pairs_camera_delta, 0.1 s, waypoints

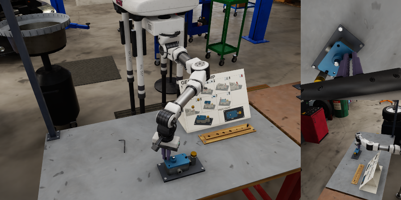R 72 259 1034, 4 83 56, -93 -17 32, 9. Base. Camera 872, -3 -83 -55

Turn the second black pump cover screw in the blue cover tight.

position x=-1 y=-1 z=+0 rotation rx=-0.2 ry=+0.3 rz=+0.2 grip=+10 | base forward=+0 left=+0 turn_left=+0.0
